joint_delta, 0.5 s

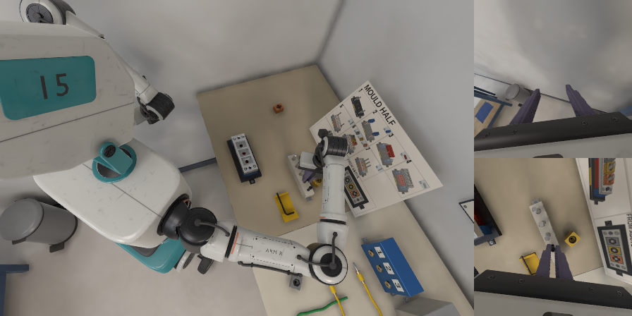R joints 78 75 -72 99 -92 97 3, 430 -437 956, 0 0 -100, 34 -94 0, 11. L joints 142 9 -122 128 -53 95 162, 274 227 1066, 1 73 -69, 96 -21 -20, 67. Torso joints 371. Base. Camera 34 -355 1780, 36 21 -91, 52 -85 1

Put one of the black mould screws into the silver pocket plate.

R517496512496508529500489 B500500500
